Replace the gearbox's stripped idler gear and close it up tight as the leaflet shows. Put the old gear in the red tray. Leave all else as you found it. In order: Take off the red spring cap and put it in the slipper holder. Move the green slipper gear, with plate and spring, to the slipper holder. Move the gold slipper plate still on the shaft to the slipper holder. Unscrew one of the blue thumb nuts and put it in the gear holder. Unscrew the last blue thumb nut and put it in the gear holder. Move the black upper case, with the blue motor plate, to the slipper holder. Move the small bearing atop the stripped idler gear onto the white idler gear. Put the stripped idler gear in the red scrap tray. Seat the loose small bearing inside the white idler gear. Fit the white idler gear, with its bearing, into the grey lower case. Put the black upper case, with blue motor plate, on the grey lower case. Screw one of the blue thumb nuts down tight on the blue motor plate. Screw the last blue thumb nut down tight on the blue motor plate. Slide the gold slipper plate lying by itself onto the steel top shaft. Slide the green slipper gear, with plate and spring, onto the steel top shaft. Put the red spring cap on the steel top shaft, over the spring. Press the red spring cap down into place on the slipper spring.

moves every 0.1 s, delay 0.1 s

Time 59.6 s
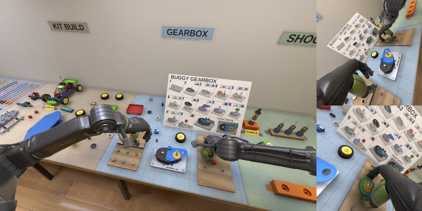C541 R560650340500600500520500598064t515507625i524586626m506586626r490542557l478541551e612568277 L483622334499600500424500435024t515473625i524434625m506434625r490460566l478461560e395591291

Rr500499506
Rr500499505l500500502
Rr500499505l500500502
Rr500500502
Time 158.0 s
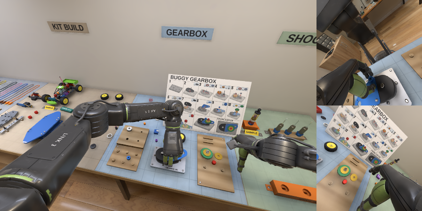C541 R580629325501600500521500598096t515487623i524605624m506606625r490540566l479539559e628554252 L510641327501600500517500599022t516472624i524435625m506434625r490459562l478461555e450575321

L498499499502559501500r500500502
L499499499502559501500r500500502l500500502e531480498
L499500499501559501500
L498500499501559500500
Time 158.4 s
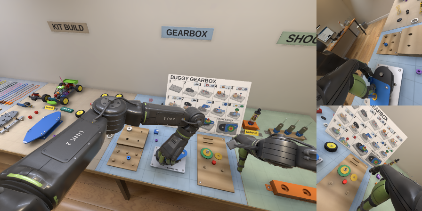C541 R580629325501600500521500598096t515487623i524605624m506606625r490540566l479539559e628554252 L510641327500600500586500551023t516472624i524434625m506434625r490460566l479461559e465570320

L498500498501559500500
L498499498501558500500
L498498498500558500500
L498498498500558500500
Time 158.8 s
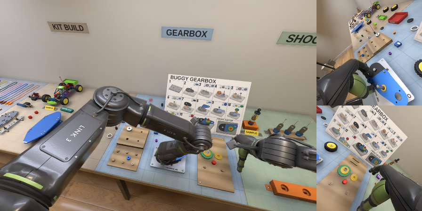C541 R580629325501600500521500598096t515487623i524605624m506606625r490540566l479539559e628554253 L510642327500600500590500457023t516472624i524434625m506434625r490460566l478461559e465560322

L499498498501557500500e482483505
Re500501500 L499498498501558500500e467496505
Re500501501 L499498499500558499500e454506505
L499498499501557499500
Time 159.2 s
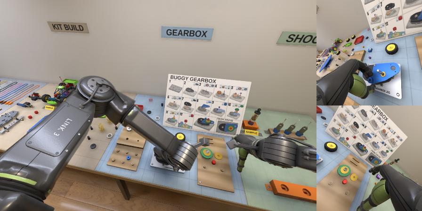C541 R580628325501600500521500598096t515487623i524605624m506606625r490540566l479539559e628554253 L510641327499600500536500407023t516472624i524434625m506434625r490460566l478461559e457556323

L499498499501556499500
L498499498501546499500
L499498499501533499500
L499499500500518500500
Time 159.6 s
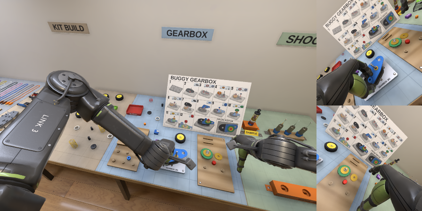C541 R580629325501600500521500598096t515487623i524605624m506606625r490540566l479539559e629555252 L510642326500600500464500407023t516472624i524434625m506434625r490460566l478461559e441552323

L499499500
L499499500500500499500
hold
hold
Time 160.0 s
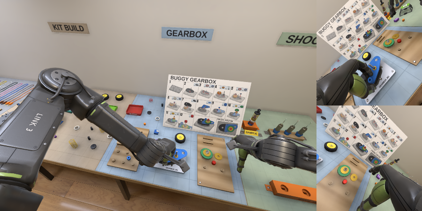C541 R580629325501600500521500598096t515487623i524605624m506606625r490540566l479539559e629555252 L510642327500600500455500411023t516472624i524434625m506434625r490460566l478461559e437551323

L499499499500499500500t499497500i500503500m500505500
hold
L500500500500498500500t500497500m500505500
L500500500500496500500t500497501i500503501m499500500
L499499499500487500500i500503501m500499500
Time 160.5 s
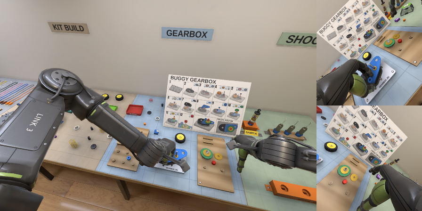C541 R580629325501600500521500598096t515487623i524605624m506606625r490540566l479539559e629555252 L510642327500600500456500410017t515469624i524437625m506438625r490460566l478461559e437551323

L499499499500475500500t500497500i500504500
L500500500500460500500t500495498i499502499m500505499
L500500501499448500500t501489497i499505499m500509498r500500497l500499498
L499500501499443501500t502483495i499507498m499510497l501499497
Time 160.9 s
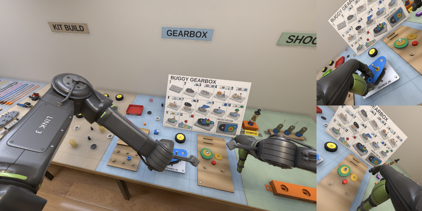C541 R580629325501600500521500598096t515487623i524605624m506606625r490540566l479539559e629555253 L510642327501600500501500400012t514466624i524440625m506439625r490460566l478461559e448559324

L499500500499442501500t503483494m499509496r500500497
L499500500500442501500t502484495m499509497r500500497l501499498
L498500500500442501500t502488496i499503499m500508497r500500497l500500498e530514494
L498500500499441500500t502490497i499502499m500507498r500500497l500500498e529500495
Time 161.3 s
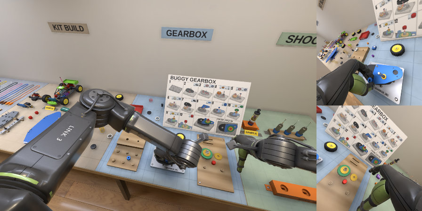C541 R580629325501600500521500598096t515487623i524605624m506606625r490540566l479539559e628555253 L510642327500600500568500427009t514465624i524442625m506440625r490459562l479460556e458567322

L499500501499442500500t502492498i499501499m501504498r500500497l500500498e523493496
L499500501500441500500t502494499m500504499l500499498
L499500501500442500500t502495499i500501500r500499498
L499500501499442499500m500505498
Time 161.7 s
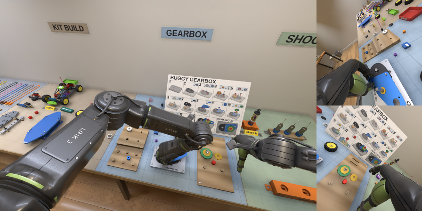C541 R580629325501600500521500598096t515487623i524605624m506606625r490540566l479539559e628555253 L510642327499600500599501516010t514465624i524441625m506440626r490460559l479459553e467569321

L499500502500442499500t502496499i500501500r500499500l500500501e488512500
L499500501500442499500t502497499m500504498r500499501
L499500501500442499500t501499500i499501500r500500502l501501502
L499499501500442499500i499501500r500500503l501501502
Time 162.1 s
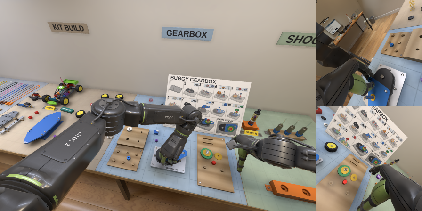C541 R580629325501600500521500598096t515487623i524605624m506606625r490540566l479539559e629555253 L510642327500600500561500579010t515465624i524440625m506440626r490458558l478459553e462573321

L499499500500441499500
L498499500500441499500m500503499r500500502l500500502
L498499499500442499500
L498499499500442499500t500499499r500501501
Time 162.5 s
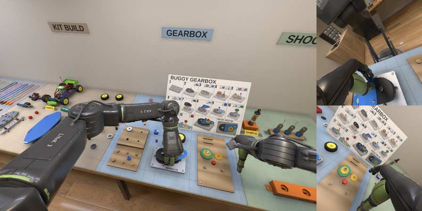C541 R580629325501600500521500598096t515487623i524605624m506606625r490540566l479539559e629555252 L510642327499600500479500598011t515466625i524439626m506441625r490459561l479460556e444576321

L498499499500444499500i500501499r500501501l500500501
L498498498500454498500m500501500
L498498498499467498500t500497499i500503499m500502499r499500501
L499498499499482499500t501493498i499505499m500504498r499500500
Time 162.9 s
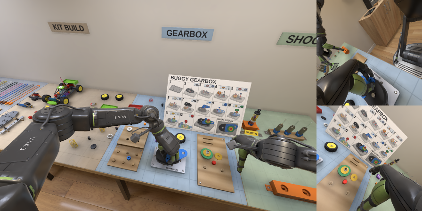C541 R580629325501600500521500598096t515487623i524605624m506606625r490540566l479539559e629555252 L510642326500600500413500550012t515466624i524439625m506441626r490460563l478460557e421576316

L499499499t501489497i499506498m500507497r500499498l500500498
L499499499500499500500t502489497r500500497
Lr500500497l501499498
Lt502491498m500505498r500500497l501499498
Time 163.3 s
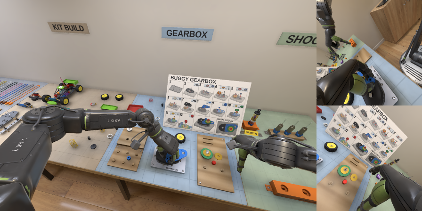C541 R580629325501600500521500598096t515487623i524605624m506606625r490540566l479539559e629555252 L510642326500600499408500540009t515465624i524441625m506441625r490459561l478460555e419576316

Lt501493498i499503499m500504498
Lt500498500i500501500m500501500r500500501l500501500
L499499499501503500500t500501500i500499500m500499500l500501501
L499499500501513500500t500503500i500497500m500497500
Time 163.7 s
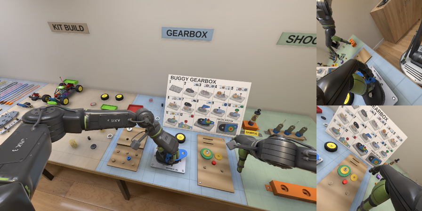C541 R580629325501600500521500598096t515487623i524605624m506606625r490540566l479539559e629555252 L510642326500600500409500541011t515466624i524440625m507441626r490459560l479460554e420576316

L499500500500525500500t500505500i500495500m500495500l500500501
L500500500500540501500t500506500i500494500m500493500r500500502l500500502
L501500500501552501500i500497500m500494499l500500503
L502499501501557500500m500497499r500500502l500500502
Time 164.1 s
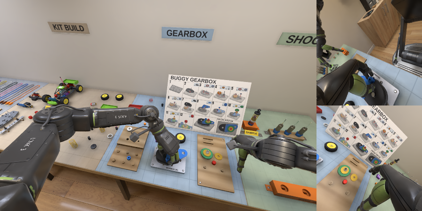C541 R580629325501600500521500598096t515487623i524605624m506606625r490540566l479539559e629555252 L510642327500600500436500577022t515471624i524434625m507434626r490459562l478460556e433577319

L501499500501558500500m499500500r500500502l500500502
L500499500501559501500i499500500m500501500r500500502
L500499499501559501500r500500502l501500501
L500499499501559501500r500500502
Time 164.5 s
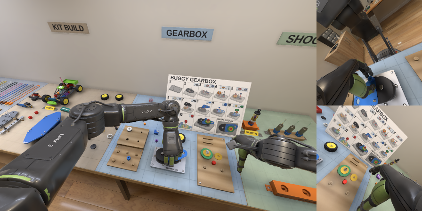C541 R580629325501600500521500598096t515487623i524605624m506606625r490540566l479539559e629555252 L510642327500600499516500599024t515473624i524434625m506433625r490459564l478460558e455575321

L499499499502559500500l501501501
L498499499502558500500e528482499
L498500499501558501500
L498499499501558500500
